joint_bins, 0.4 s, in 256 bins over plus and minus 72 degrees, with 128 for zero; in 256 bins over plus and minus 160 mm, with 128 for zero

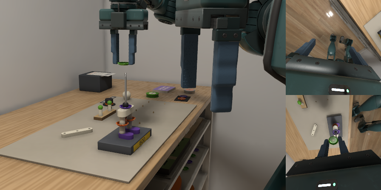R joints 99 53 -80 111 -79 104 -7, 414 -227 1071, 1 0 -100, -91 41 -1, 31. L joints 104 51 -80 123 -71 102 -105, 348 182 1085, 0 0 -100, 0 -100 0, 110. Torso joints 393. Base. Camera 471 535 1165, -13 -96 -24, -99 14 0

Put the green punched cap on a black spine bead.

128 127 128 130 129 128 130 57 128 128 128 128 128 128 128 255 128 128 128 128
